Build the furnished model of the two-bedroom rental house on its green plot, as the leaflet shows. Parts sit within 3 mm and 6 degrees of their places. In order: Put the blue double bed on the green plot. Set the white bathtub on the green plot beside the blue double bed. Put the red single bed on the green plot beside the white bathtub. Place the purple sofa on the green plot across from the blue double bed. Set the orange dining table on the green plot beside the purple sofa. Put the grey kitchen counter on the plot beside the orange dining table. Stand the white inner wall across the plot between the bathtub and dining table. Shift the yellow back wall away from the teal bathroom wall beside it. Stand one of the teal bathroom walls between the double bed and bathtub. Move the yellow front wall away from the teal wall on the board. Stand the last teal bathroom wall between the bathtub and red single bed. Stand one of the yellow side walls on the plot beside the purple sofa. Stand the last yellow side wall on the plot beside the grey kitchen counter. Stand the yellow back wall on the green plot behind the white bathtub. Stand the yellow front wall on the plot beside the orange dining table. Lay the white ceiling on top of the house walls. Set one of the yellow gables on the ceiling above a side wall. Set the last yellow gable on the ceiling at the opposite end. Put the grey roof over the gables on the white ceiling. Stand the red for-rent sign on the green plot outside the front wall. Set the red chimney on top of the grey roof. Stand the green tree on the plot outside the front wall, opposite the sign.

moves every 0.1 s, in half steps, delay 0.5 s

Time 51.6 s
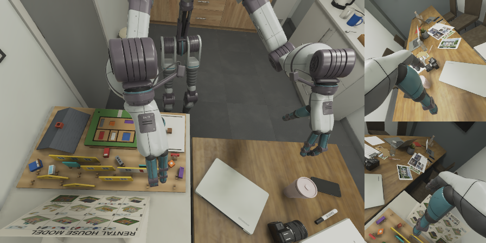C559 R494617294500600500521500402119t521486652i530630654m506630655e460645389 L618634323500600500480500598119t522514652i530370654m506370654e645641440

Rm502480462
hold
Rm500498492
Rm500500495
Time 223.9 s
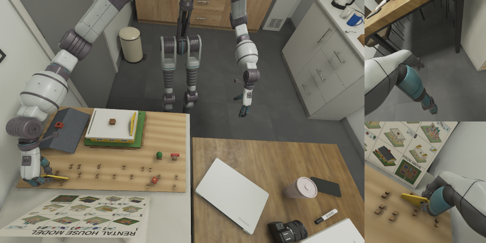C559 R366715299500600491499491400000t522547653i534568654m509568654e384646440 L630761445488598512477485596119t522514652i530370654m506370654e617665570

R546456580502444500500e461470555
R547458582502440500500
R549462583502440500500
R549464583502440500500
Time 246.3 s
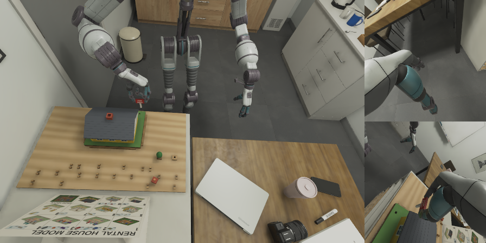C559 R461683392499593463600499495023t522528653i522587654m509555579e377650500 L630761445488598512477485596119t522514652i530370654m506370654e617665570

R502510500
hold
hold
R499504496502502500500
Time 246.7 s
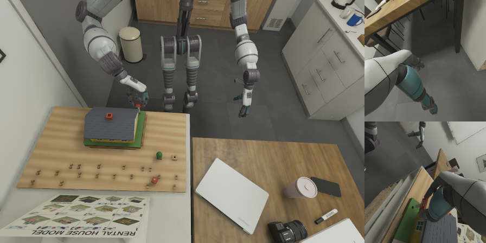C559 R457703396497592461600501495023t522528653i522587654m509555579e379649513 L630761445488599512477485596119t522514652i530370654m506370654e617665570

R498508491
R499510494502502502500
R501508496
R500506500
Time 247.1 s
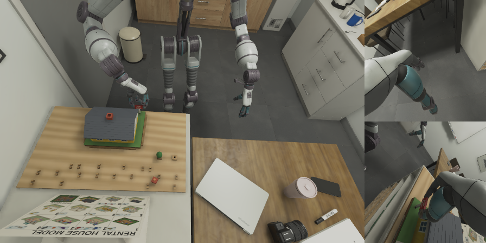C559 R457704396496592461600502495023t522528653i522587654m509555579e380650513 L630761445488599512477485596119t522514652i530370654m506370654e617665570

R498502502
R499502504
hold
hold
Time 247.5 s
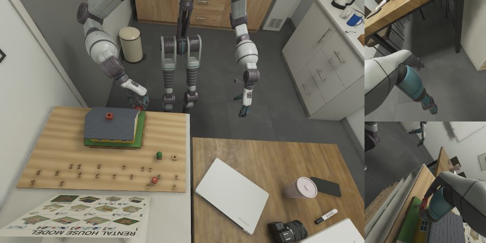C559 R457706395495592462600503493023t522528653i522587654m509555579e380651511 L630761445488598512477485596119t522514652i530370654m506370654e617665570

R500500500504500499500
R500502492515500499500
R500504484523500499500
R499502487516500500500
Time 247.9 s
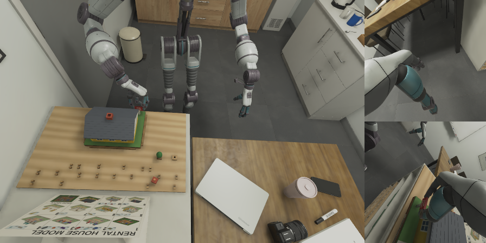C559 R457707395495592462600503493023t522528653i522587654m509555579e380651512 L630761445488599512477485596119t522514652i530370654m506370654e617665570

hold
R500500502
hold
R500500500502500500500
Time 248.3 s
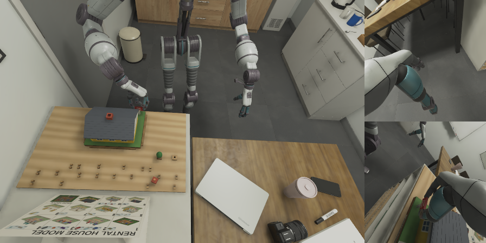C559 R457707395495595468600503493023t522528653i522587654m509555579e380651509 L630761445488599512477485596119t522514652i530370654m506370654e617665570

R499504496506500501500
R500506492510500502500
R500506492510500502500
R499504494508500502500t501510498i501490498
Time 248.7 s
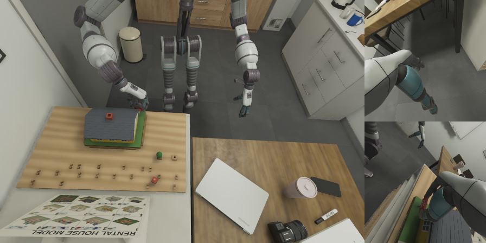C559 R457707394496596473600503493023t522528653i522587654m509555579e378651503 L630761445488599512477485596119t522514652i530370654m506370654e617665570

Rt500503500i500496500
R500498500502500500500t500499500i501500500
Ri500501500
Rt500499500
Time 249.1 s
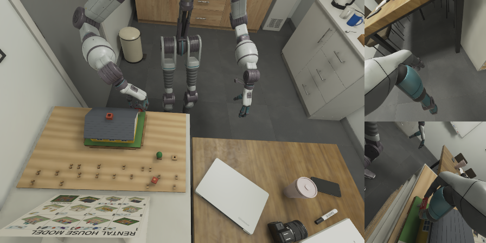C559 R457708393495597477600504494023t522528653i522587654m509555579e378651500 L630761445488598512477485596119t522514652i530370654m506370654e617665570

hold
Rt500497500i499502500
R500498500t500494500i499506500m500499504
R500494502t500495500m500499508
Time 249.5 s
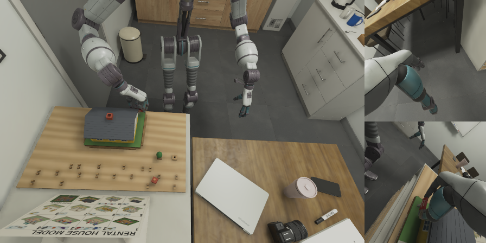C559 R457708393494598480600504494025t522527653i523589655m509555579e378651497 L630761445488598512477485596119t522514652i530370654m506370654e617665570

R500484508t500498500i500503500m500498509e499498506
R501472515m500500508e496494509
R500462510m500500505e493490503
R500450500t500503500i500498500m500501504
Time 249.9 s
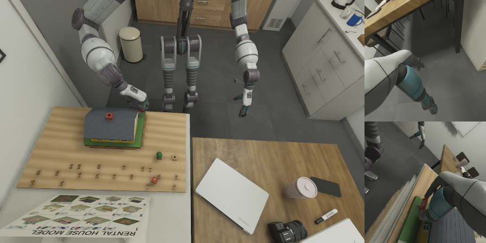C559 R457708393494598480600505494028t521525653i522590655m509555579e378651497 L630761445488598512477485596119t522514652i530370654m506370654e617665570

R503432486t500506500i500495500
R509416469500504498500
R518420438500508498500t500505500i501495500
R528436412500510498500t500502500i500498500
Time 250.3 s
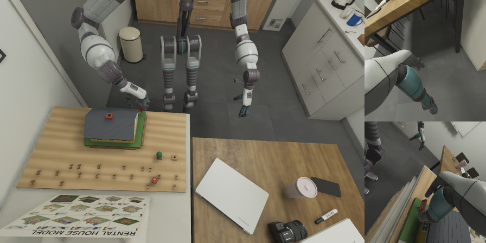C559 R457703395494598480600505494032t521521653i522595655m509554591e376650498 L630761445488599512477485596119t522514652i530370654m506370654e617665570

R531454396500512498500t500506499i501493499m500500498e508504381
R532464392500514498500t500501500i500498500m499500500e519508385
R533482389498514498500t500504499i500496499m500500499e538522394
R536498385498514498500t500499500i500501500m500500501e555534402
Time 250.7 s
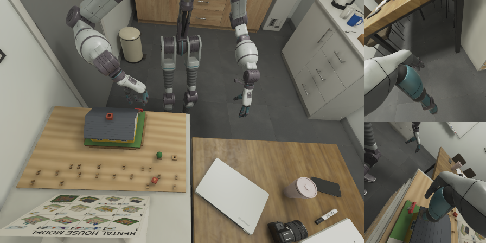C559 R459687388495598480600504491024t522527654i522590655m509554593e374647488 L630761445488599512477485596119t522514652i530370654m506370654e617665570

R538522384498514498500e565540412
R538534384497514497500e571542422
R538546385497514497500e575540429
R538550385496514499500e577536431
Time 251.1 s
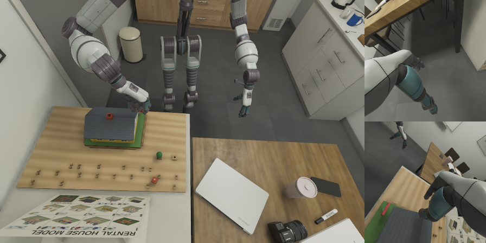C559 R466679365494598481598503482019t522531653i523586654m508554592e378650463 L630761445488599512477485596119t522514652i530370654m506370654e617665570

R538548385496514499500e579528432
R537552387497512497500e580524434
R536550385497512497500e582518434
R535552387496514499500
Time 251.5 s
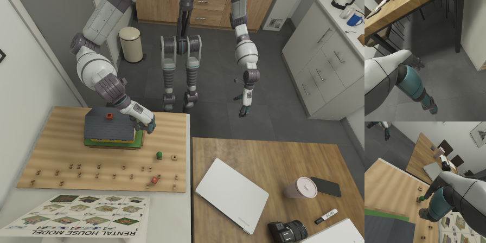C559 R474685341494598482596501472020t522530653i523586654m509554593e393658445 L629761445488598513477485596119t522514652i530370654m506370654e617665570

R532558401496512499500
R528568422496510499500
R517568453
R506556481496504501500
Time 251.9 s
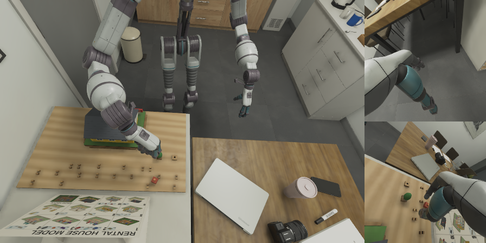C559 R480694319494598482593500464020t522530653i523586654m509554593e405662433 L630761445488599512477485596119t522514652i530370654m506370654e617665570

R501534496
R500516502
hold
hold
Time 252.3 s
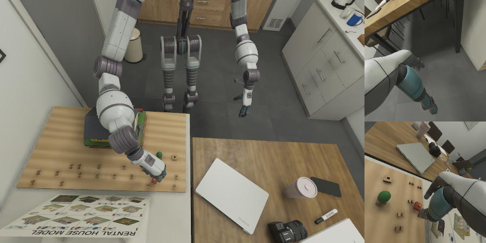C559 R487708299493598483590499456020t522530653i523586654m509554593e424663419 L630761445488598513477485596119t522514652i530370654m506370654e617665570

hold
hold
R500510500
R500520500
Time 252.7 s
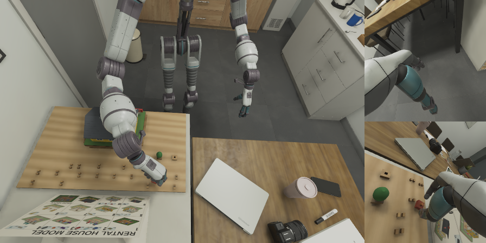C559 R487712298492598481589499455020t522530653i523586654m509554593e425664420 L629761445488599512477485596119t522514652i530370654m506370654e617665570

R502524502
R502520500t500501500
R500518500t500504500i500497500
R500514500
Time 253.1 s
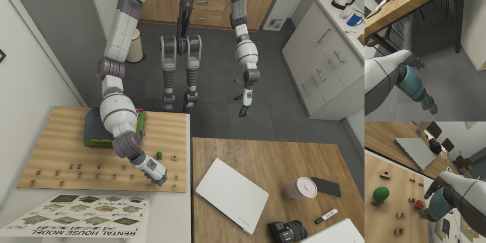C559 R487713298492598481589498455020t522530653i523586654m509554593e425665420 L630761445488599512477485596119t522514652i530370654m506370654e617665570

Rt500504500
R500502500t500504500i500497500
hold
Rt499503500i500497500
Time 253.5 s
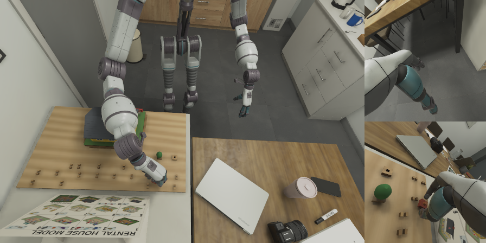C559 R487717298492598481589499455019t522530653i523586654m509554593e426665421 L630761445488598512477485596119t522514652i530370654m506370654e617665570

Rt499503500i500497500
Rt499500500i500500501
R500496500t501502499i500498499
R500482500t501505498i501495498m500500497
